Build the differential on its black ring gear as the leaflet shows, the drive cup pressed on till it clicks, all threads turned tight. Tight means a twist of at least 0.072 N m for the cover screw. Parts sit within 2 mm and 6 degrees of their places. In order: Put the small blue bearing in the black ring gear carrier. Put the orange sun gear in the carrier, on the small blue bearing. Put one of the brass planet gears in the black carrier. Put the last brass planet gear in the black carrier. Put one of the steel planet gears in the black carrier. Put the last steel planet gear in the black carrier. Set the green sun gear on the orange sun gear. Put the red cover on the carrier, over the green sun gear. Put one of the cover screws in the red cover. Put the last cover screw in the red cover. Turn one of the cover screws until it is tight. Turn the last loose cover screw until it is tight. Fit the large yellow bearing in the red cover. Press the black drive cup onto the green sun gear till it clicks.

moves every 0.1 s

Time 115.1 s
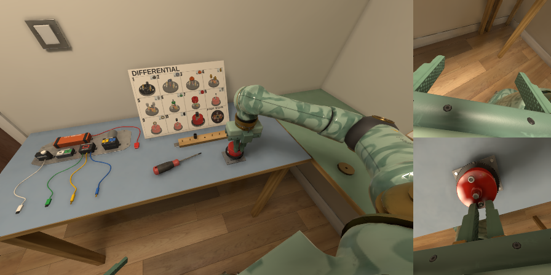C545 R533611343500600500596500528012e599562313 L450655260545551573588491453110e411592158

R503500501501440499500
R503500502501440499500
R502500502501447500494e499510497
R500500500500488500500
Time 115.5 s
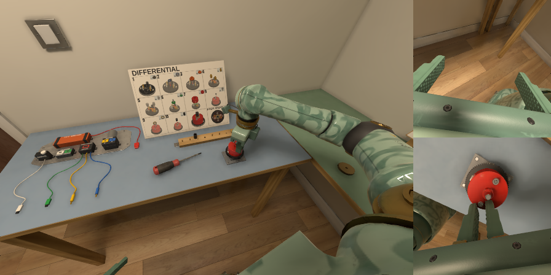C545 R534611344500600500550500587008e599564312 L450654260545551573588491453110e411592157

R499500498500533500500
R498499498499556500500
R497499498499561501500
R497499499500561501500
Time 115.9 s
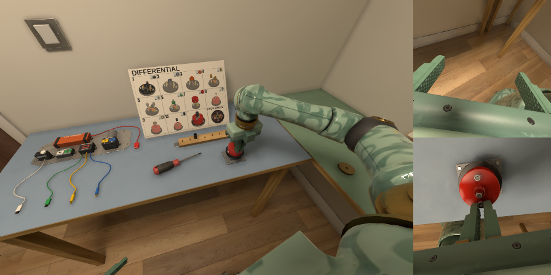C545 R533611343500600500597500526008e599562313 L450654260545551573588491453110e411592157

R497500499500561500500
R497499500499561500500
R497499501499557500500
R498499501500536500500
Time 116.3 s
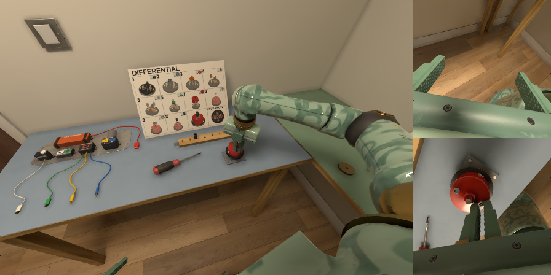C545 R532611343500600500584500446008e598559315 L450654260545551573588491453110e411592157

R499499500500513500500
hold
hold
R502499499500475500505
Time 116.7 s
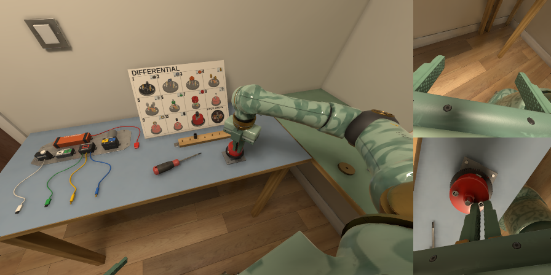C545 R532611343500600500581500442008e598559315 L450654260545551573588491453110e411592157

R503499499501451500500
R503500499501440500500e502509495
R504500499501439500500
R504500500500439500500
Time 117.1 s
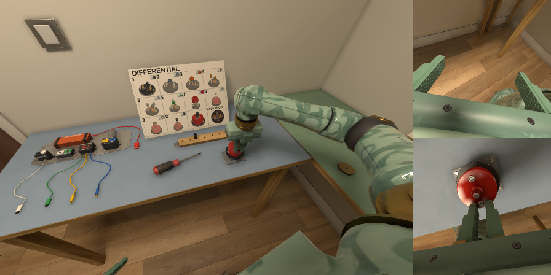C545 R533611343500600500596500528013e599562313 L450654260545551573588491453110e411592157

R504500501501440499500
R502500502501440500500
R502500502500447500494
R500500500500488500500
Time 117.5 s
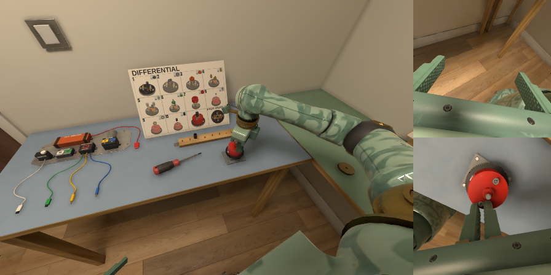C545 R534611344500600500550500587008e599564312 L450654260545551573588491453110e411592157

R499500498500533500500
R498500498500557500500
R497500498499561500497e499496503
R497500499499561500504
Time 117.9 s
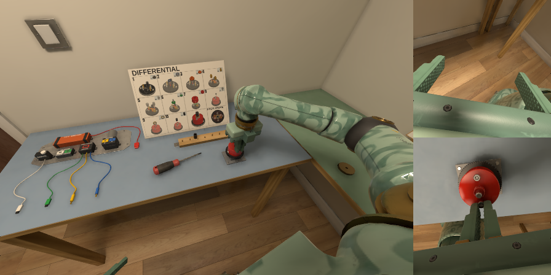C545 R533611343500600500593500536007e599562313 L450654260545551573588491453110e411592157

R497500499499561500500
R497500500500561501500
R497500501500552500510
R500500500500511500505
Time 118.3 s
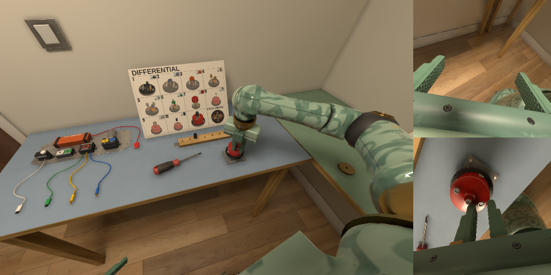C545 R532611343500600500587500451018e598559315 L450654260545551573588491453110e411592157

R502499499500467500500
R503499499500444500500
R503499499500439500500
R503500500501439500500
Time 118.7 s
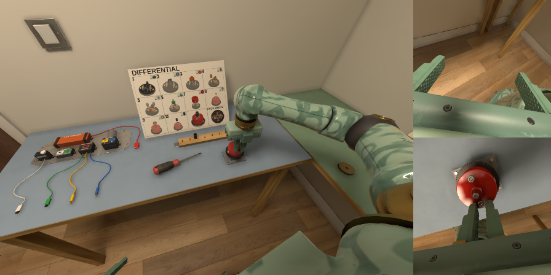C545 R533611343500600500596500527013e599561314 L450654260545551573588491453110e411592157

R503500501501439500500
R503500502501439500500e499510496
R502500502500448500494
R501500500500489500500
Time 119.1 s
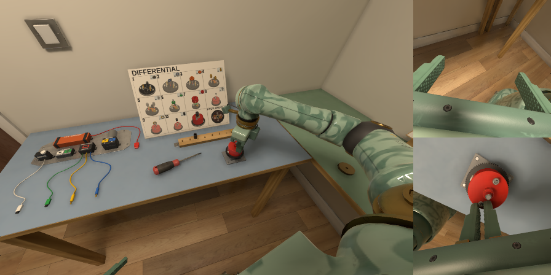C545 R534611344500600500551500586008e599564312 L450654260545551573588491453110e411592157

R499499498500533500500
R498499498500556500500
R497499498500561500497
R497499499499561500500
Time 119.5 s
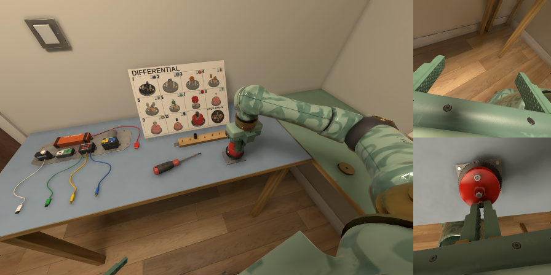C545 R533611343500600501597500525007e599562313 L450654260545551573588491453110e411592157

R497499499499560501500
R497499500500560500500
R497499501500553500505
R499499500500512500500
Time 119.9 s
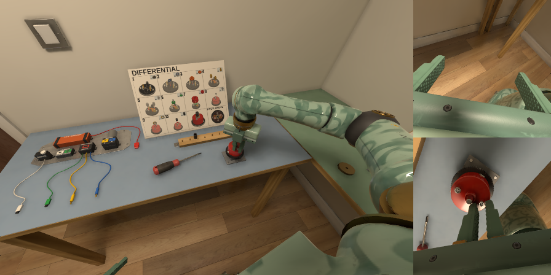C545 R532611343500600501587500451012e598559315 L450654260545551573588491453110e411592157

R502500499500467500500e501507497
R504500499500443500500
R504500499500439500500
R503500500501439500500
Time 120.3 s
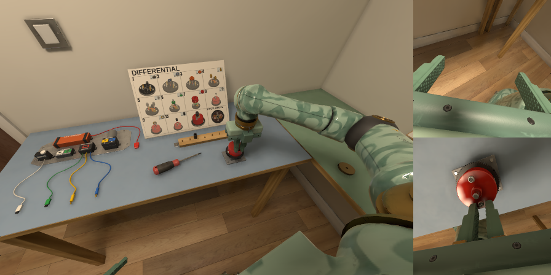C545 R533611343500600500599500517012e599561313 L450654260545551573588491453110e411592157

R503500501501439500500
R503499502501440500500
R502499502501448500494
R500500500500488500500
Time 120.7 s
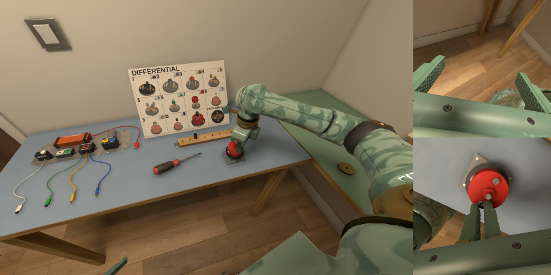C545 R534611343499600500553500585008e599564312 L450654260545551573588491453110e411592157

R499500499499533500500
R498500498499556500500
R497500498500561500500
R497500499500561500500
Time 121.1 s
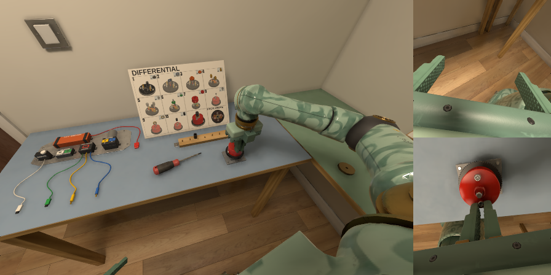C545 R533611343500600501597500526008e599561313 L450654260545551573588491453110e411592157

R497500499499561500500e498497502
R497500500499561500500
R497500501499557500500
R498500501500536500500
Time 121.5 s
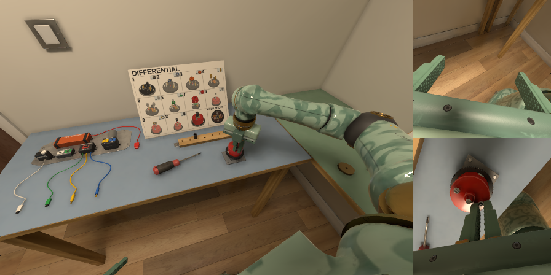C545 R532611343500600500584500446008e598560315 L450654260545551573588491453110e411592158

R500500500500513500500
hold
R500500500500500500500
hold
R500500500500496500505
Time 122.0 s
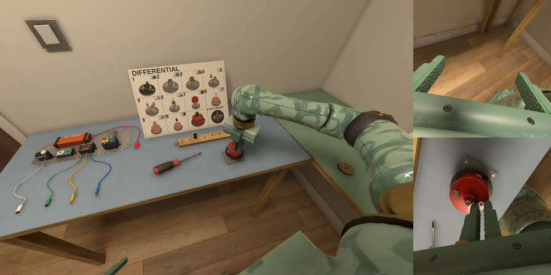C545 R532611343500600500581500442008e598559315 L450654260545551573588491453110e411592158

R502500499500475500500
R503500499501453500500
R503499499501442500500
R503499499500439500500
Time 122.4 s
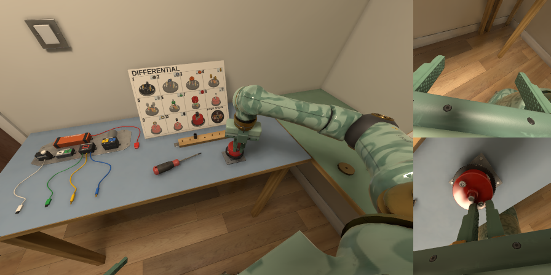C545 R533611343500600501600500495013e599561314 L450654260545551573588491453110e411592158

R503500500500439500500
R504500502501440500500
R503500502501440500500
R502500502501447500494e498510497
